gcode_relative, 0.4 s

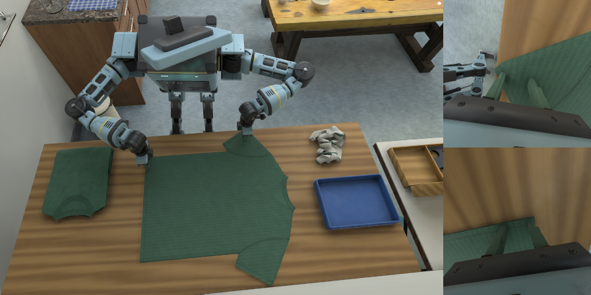R 485 -166 17, 0 1 -100, -99 -11 0, 45. L 318 321 14, 0 0 -100, 99 10 0, 47. Base. Camera 1046 200 1172, -49 0 -87, -1 100 1

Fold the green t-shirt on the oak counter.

T1 G91 G1 X-0.7 Y-0.2 Z-2.6
T2 G91 G1 X0.1 Y0.0 Z0.4 A0.0 B0.0 C0.0 S46.5
